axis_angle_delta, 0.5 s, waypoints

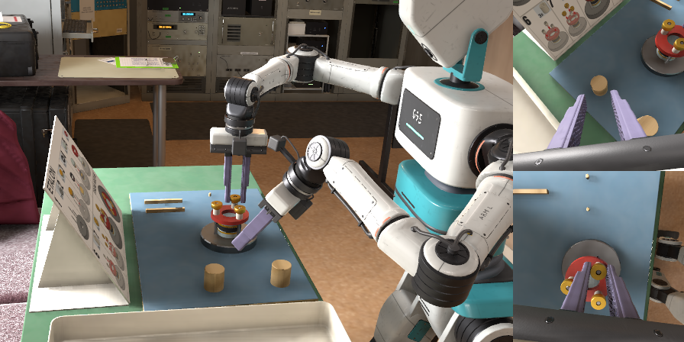R 497 -170 113, 0 0 -100, -100 6 0, 25. L 509 105 151, 47 -33 -82, -57 -82 0, 41. Base. Camera 690 1236 766, -16 -91 -38, -99 14 7

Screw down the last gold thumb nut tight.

right rotation: 0.00 0.00 -1.00 13.8; gripper: 4.0
left position: 0.0 0.0 0.0
base: 0.0 0.0 0.0
